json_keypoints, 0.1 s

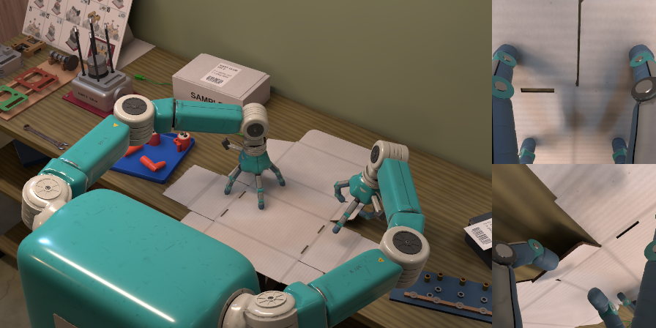R 600 -162 44, 0 37 -93, -6 93 37, 43, tips 0 -27 110, 95 0 110, 0 29 111, -95 0 110. L 566 98 12, 0 0 -100, 70 72 0, 126, tips 0 73 124, 73 0 123, 0 -73 123, -73 0 123. Base. Camera -624 -695 1296, 63 43 -64, 56 -83 -1
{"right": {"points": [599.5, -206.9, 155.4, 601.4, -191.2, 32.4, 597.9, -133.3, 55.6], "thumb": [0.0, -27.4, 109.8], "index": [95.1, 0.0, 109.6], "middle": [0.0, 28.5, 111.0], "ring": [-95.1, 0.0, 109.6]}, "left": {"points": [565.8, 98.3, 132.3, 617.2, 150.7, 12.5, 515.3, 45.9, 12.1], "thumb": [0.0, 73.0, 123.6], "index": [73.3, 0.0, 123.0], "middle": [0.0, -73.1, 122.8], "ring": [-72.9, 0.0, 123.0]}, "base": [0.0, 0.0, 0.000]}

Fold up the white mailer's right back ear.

{"right": {"points": [600.6, -202.5, 150.3, 601.7, -195.0, 27.4, 598.3, -142.2, 43.0], "thumb": [0.0, -19.8, 107.5], "index": [96.8, 0.0, 107.8], "middle": [0.0, 28.6, 111.0], "ring": [-96.9, 0.0, 108.6]}, "left": {"points": [566.0, 100.4, 116.7, 613.6, 147.8, -4.2, 517.5, 49.5, -2.4], "thumb": [0.0, 64.2, 126.7], "index": [58.4, 0.0, 127.9], "middle": [0.0, -67.3, 125.0], "ring": [-69.8, 0.0, 124.9]}}
